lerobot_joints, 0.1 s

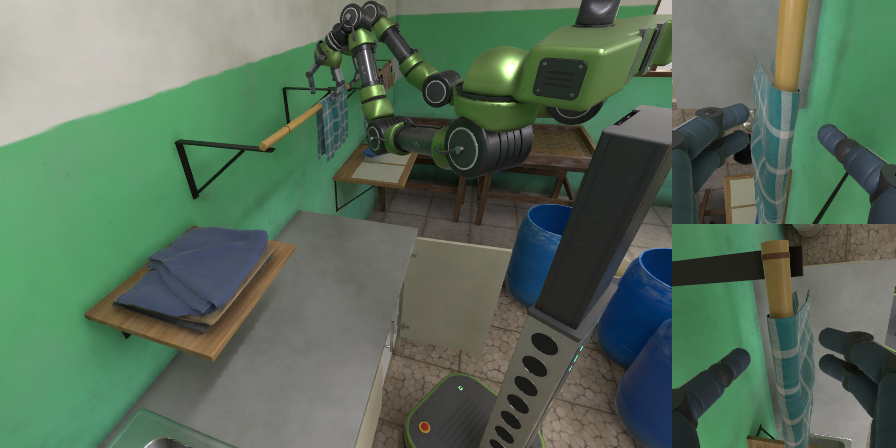R joints -9 82 52 16 -84 165, 829 -55 1571, 18 11 -98, -84 -49 -21, 53, tips 0 -35 145, 12 35 146, -12 35 146. L joints -17 70 82 -37 -106 -159, 728 122 1570, 19 12 -97, 84 49 22, 53, tips 0 35 145, 12 -35 147, -12 -35 147. Torso joints 843. Base. Camera -223 840 1838, 66 -51 -56, -64 -77 -5
{"right_j1.pos": -9.5, "right_j2.pos": 81.7, "right_j3.pos": 52.1, "right_j4.pos": 16.4, "right_j5.pos": -83.5, "right_j6.pos": 165.0, "right_grip.pos": 42, "right_thumb_x.pos": 0.0, "right_thumb_y.pos": -35.3, "right_thumb_z.pos": 145.1, "right_index_x.pos": 11.5, "right_index_y.pos": 34.9, "right_index_z.pos": 146.2, "right_middle_x.pos": -11.5, "right_middle_y.pos": 35.0, "right_middle_z.pos": 146.4, "left_j1.pos": -16.5, "left_j2.pos": 69.8, "left_j3.pos": 81.8, "left_j4.pos": -37.1, "left_j5.pos": -105.5, "left_j6.pos": -159.1, "left_grip.pos": 42, "left_thumb_x.pos": 0.0, "left_thumb_y.pos": 35.4, "left_thumb_z.pos": 145.4, "left_index_x.pos": 11.5, "left_index_y.pos": -34.7, "left_index_z.pos": 146.7, "left_middle_x.pos": -11.5, "left_middle_y.pos": -35.3, "left_middle_z.pos": 146.5, "t1.pos": 843.0, "forward.pos": 0.0, "left.pos": 0.0, "turn_left.pos": 0.0}

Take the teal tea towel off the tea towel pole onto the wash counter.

{"right_j1.pos": -9.6, "right_j2.pos": 79.5, "right_j3.pos": 53.1, "right_j4.pos": 15.9, "right_j5.pos": -82.6, "right_j6.pos": 165.1, "right_grip.pos": 38, "right_thumb_x.pos": 0.0, "right_thumb_y.pos": -34.3, "right_thumb_z.pos": 145.1, "right_index_x.pos": 11.5, "right_index_y.pos": 32.9, "right_index_z.pos": 146.2, "right_middle_x.pos": -11.5, "right_middle_y.pos": 33.0, "right_middle_z.pos": 146.4, "left_j1.pos": -16.4, "left_j2.pos": 67.3, "left_j3.pos": 82.9, "left_j4.pos": -36.7, "left_j5.pos": -104.3, "left_j6.pos": -158.3, "left_grip.pos": 37, "left_thumb_x.pos": 0.0, "left_thumb_y.pos": 34.4, "left_thumb_z.pos": 145.4, "left_index_x.pos": 11.5, "left_index_y.pos": -32.7, "left_index_z.pos": 146.7, "left_middle_x.pos": -11.5, "left_middle_y.pos": -33.3, "left_middle_z.pos": 146.5, "t1.pos": 843.0, "forward.pos": 0.0, "left.pos": -0.1, "turn_left.pos": 0.0}
